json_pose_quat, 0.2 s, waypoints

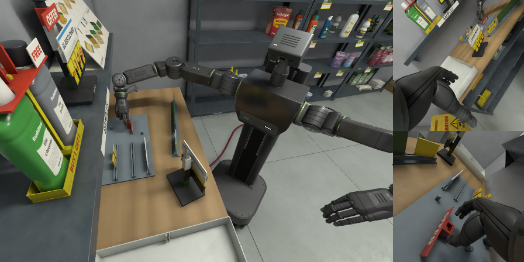R 442 -587 918, 3 -1 -100, 65 76 1, 45, tips 12 11 105, 20 69 105, 6 68 105, -8 34 55, -18 33 50. L 482 339 1148, 1 0 -100, -55 84 0, 81, tips 13 10 103, 18 -89 104, 3 -90 105, -11 -90 102, -24 -88 86. Base. Camera 885 118 1609, -61 -37 -70, -58 81 7
{"right": {"position": [0.442, -0.587, 0.918], "rotation": [0.015, 0.348, 0.937, -0.002], "gripper": 0.045, "thumb": [0.012, 0.011, 0.105], "index": [0.020, 0.069, 0.105], "middle": [0.006, 0.068, 0.105], "ring": [-0.008, 0.034, 0.055], "little": [-0.018, 0.033, 0.050]}, "left": {"position": [0.482, 0.339, 1.148], "rotation": [0.003, -0.284, 0.959, 0.001], "gripper": 0.081, "thumb": [0.013, 0.010, 0.103], "index": [0.018, -0.089, 0.104], "middle": [0.003, -0.090, 0.105], "ring": [-0.011, -0.090, 0.102], "little": [-0.024, -0.088, 0.086]}, "base": [0.000, 0.000, 0.000]}

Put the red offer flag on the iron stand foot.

{"right": {"position": [0.438, -0.591, 0.915], "rotation": [0.016, 0.336, 0.942, -0.006], "middle": [0.006, 0.069, 0.105], "little": [-0.018, 0.033, 0.049]}}
